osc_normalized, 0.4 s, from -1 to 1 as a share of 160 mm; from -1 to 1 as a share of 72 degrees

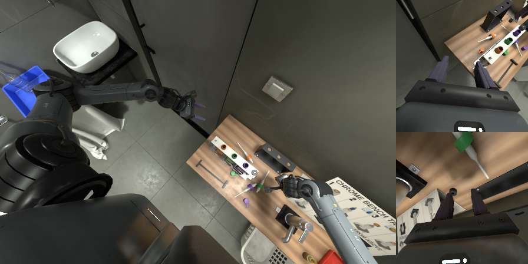R 479 -300 989, 22 -18 -96, 46 89 -6, 42. L 469 240 1116, 47 -57 -67, -77 -64 0, 61. Base. Camera 200 34 1816, 24 21 -95, 66 -76 0

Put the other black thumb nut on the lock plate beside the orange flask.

[0.099, -0.284, -0.161, -0.029, -0.097, -0.245, 0.11, 0.000, 0.000, 0.000, 0.000, 0.000, 0.000, -0.29, 0.000, 0.000, 0.000]
